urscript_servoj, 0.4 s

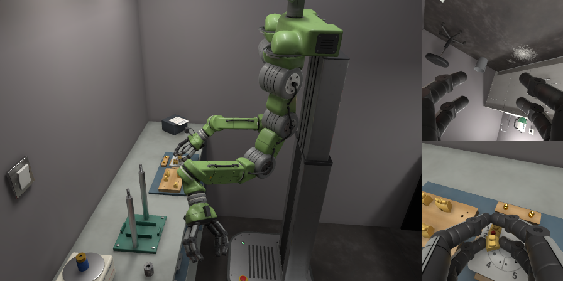R joints -7 -24 14 101 30 -49 81, 505 -97 853, 73 28 -62, 36 -93 0, 0, tips 18 -8 146, 18 5 146, -18 14 147, -18 -16 147. L joints 40 -8 27 90 98 109 139, 285 611 956, -30 70 -64, -78 -57 -26, 66, tips 18 41 147, 18 -41 147, -18 -41 147, -18 41 147. Torso joints 779. Base. Camera 228 1288 1711, 7 -87 -48, -100 -9 1
servoj([-0.1167, -0.4268, 0.2503, 1.7670, 0.5231, -0.8500, 1.4072]) # right
rq_move(255) # right
set_thumb([0.018, -0.008, 0.146]) # right
set_index([0.018, 0.005, 0.146]) # right
set_middle([-0.018, 0.014, 0.147]) # right
set_ring([-0.018, -0.016, 0.147]) # right
servoj([0.7033, -0.1450, 0.4767, 1.5790, 1.7112, 1.9074, 2.4248]) # left
rq_move(122) # left
set_thumb([0.018, 0.041, 0.147]) # left
set_index([0.018, -0.041, 0.147]) # left
set_middle([-0.018, -0.041, 0.147]) # left
set_ring([-0.018, 0.041, 0.147]) # left
set_torso([0.779])
set_base([0.000, 0.000, 0.0000])

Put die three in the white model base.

servoj([-0.1259, -0.4212, 0.2489, 1.7584, 0.5011, -0.8399, 1.4285]) # right
rq_move(254) # right
set_thumb([0.018, -0.005, 0.144]) # right
set_index([0.018, 0.001, 0.144]) # right
set_middle([-0.018, 0.007, 0.145]) # right
set_ring([-0.018, -0.009, 0.145]) # right
rq_move(121) # left
set_base([0.000, 0.000, 0.0002])
